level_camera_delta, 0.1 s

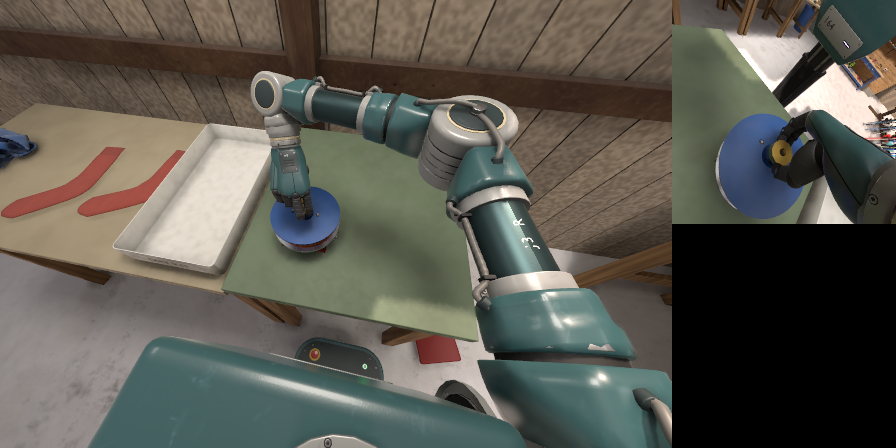R -75 423 312, -1 100 1, 16 1 -99, 31, tips 13 24 124, 24 69 125, 6 70 125, -10 41 60, -21 40 54. Base. Camera 1384, 0 85 52, 100 0 0

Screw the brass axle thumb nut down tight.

R501500499499557500485t504524493i498489497m500489497r500501498l500500498 B500500500
